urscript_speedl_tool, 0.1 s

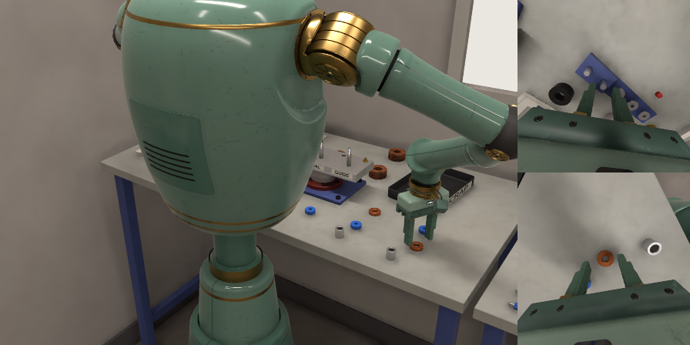R 356 767 1133, 0 100 0, -92 0 -39, 48. L -108 725 1573, 1 100 0, -99 1 13, 28. Base. Camera 798, -1 46 89, 100 3 0

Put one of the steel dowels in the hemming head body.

speedl(in_tool([0.000, 0.000, 0.000, 0.00, 0.00, 0.00]), a=5) # right
rq_move(143) # right
speedl(in_tool([0.000, 0.000, 0.000, 0.00, 0.00, 0.00]), a=5) # left
rq_move(190) # left
set_base([0.000, 0.000, 0.00])
